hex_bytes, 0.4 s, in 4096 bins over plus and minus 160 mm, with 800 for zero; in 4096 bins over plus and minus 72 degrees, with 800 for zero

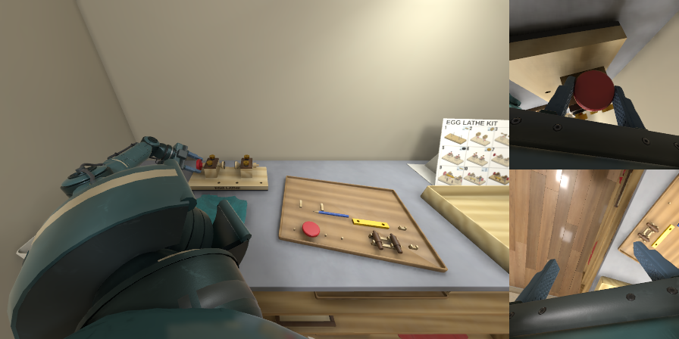R 430 165 75, 0 100 0, -54 0 84, 110. L -256 423 654, 70 63 35, 0 -48 88, 54. Base. Head 57 34. Camera 499, 0 57 83, 100 0 0

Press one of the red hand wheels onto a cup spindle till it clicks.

8008008008008008000007DE7FC82E800800800988800800800800800
